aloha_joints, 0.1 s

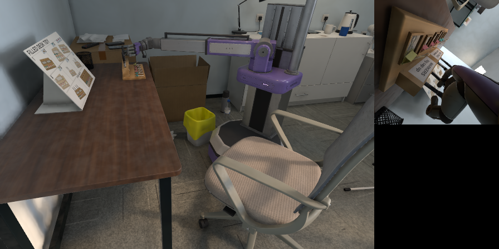R joints 62 88 297 -95 75 0, 639 -668 853, 91 -41 -8, 41 91 -4, 9, tips 18 28 104, 17 67 106, 6 36 87, -8 31 78, -18 32 70. Torso joints 423. Base. Camera 1380 673 1229, -61 -60 -52, -71 70 3
[1.084, 1.528, 0.297, -1.650, 1.301, 0.001, 0.10, 0.018, 0.028, 0.104, 0.017, 0.067, 0.106, 0.006, 0.036, 0.087, -0.008, 0.031, 0.078, -0.018, 0.032, 0.070, 0.423, 0.000, 0.000, 0.000]

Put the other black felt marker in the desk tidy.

[1.095, 1.532, 0.286, -1.651, 1.312, 0.004, 0.21, 0.017, 0.020, 0.106, 0.016, 0.076, 0.106, 0.006, 0.036, 0.087, -0.009, 0.030, 0.077, -0.018, 0.032, 0.070, 0.423, 0.000, 0.000, 0.000]
